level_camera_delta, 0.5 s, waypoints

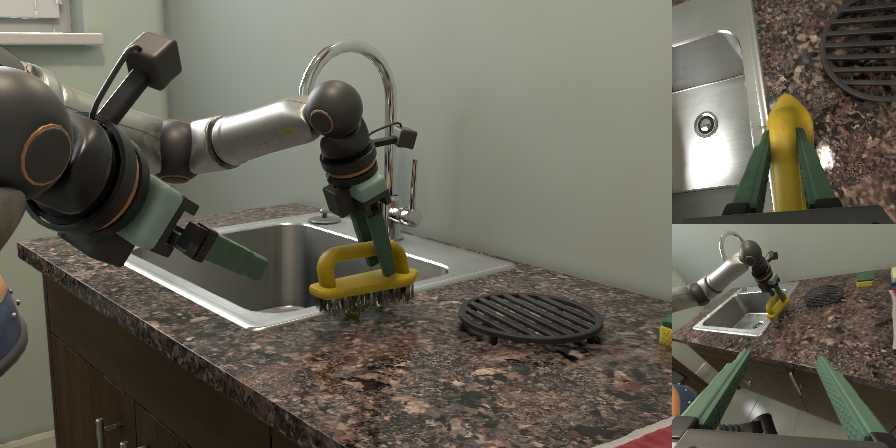R -98 142 591, 30 43 85, 81 37 -47, 80. L 59 280 1030, 27 91 33, 54 14 -83, 26. Camera 1150, 0 22 98, 100 0 0

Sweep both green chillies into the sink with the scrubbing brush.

R500500500 L519504475500500500474
